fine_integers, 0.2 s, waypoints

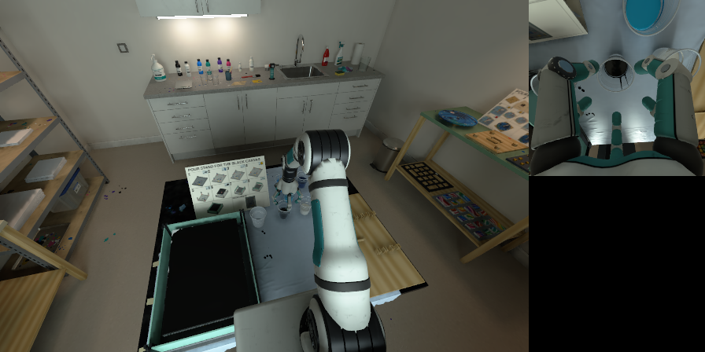R 643 -91 149, -1 0 -100, -88 -48 0, 90, tips 0 -53 147, 50 -16 147, 31 43 147, -32 43 146, -50 -16 147. Base. Camera 24 167 961, 70 -16 -70, -23 -97 0
64304,-9115,14938,-27031,16000,95,9046,0,-5334,14676,5014,-1615,14664,3129,4300,14679,-3152,4281,14646,-5036,-1627,14658,0,0,0

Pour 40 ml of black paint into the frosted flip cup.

64648,-9400,13538,-26951,16126,-7,9048,0,-5254,14677,5054,-1686,14687,3183,4313,14701,-3172,4269,14681,-5050,-1650,14694,-20,11,-1
